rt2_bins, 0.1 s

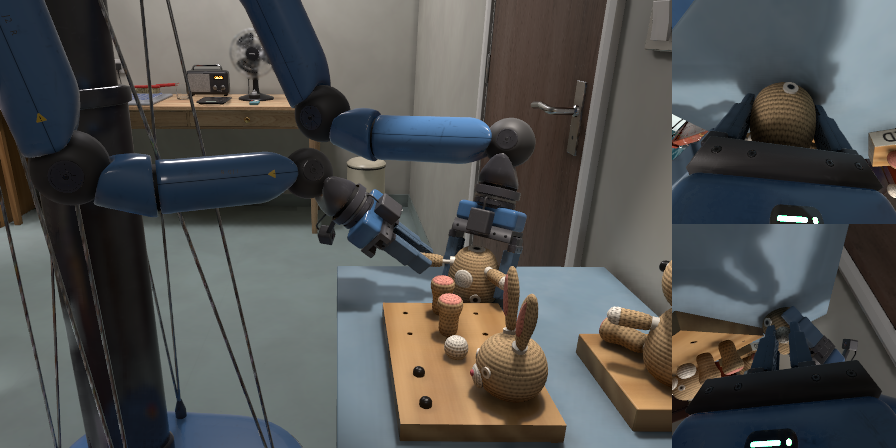R 460 186 842, 65 44 -61, -36 90 26, 19. L 537 220 807, -3 -34 -94, 99 -10 0, 79. Base. Camera 794 -542 1188, -53 78 -34, 83 56 0

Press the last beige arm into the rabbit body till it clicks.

0 130 129 128 128 128 128 255 128 128 128 128 128 128 67 128 128 128
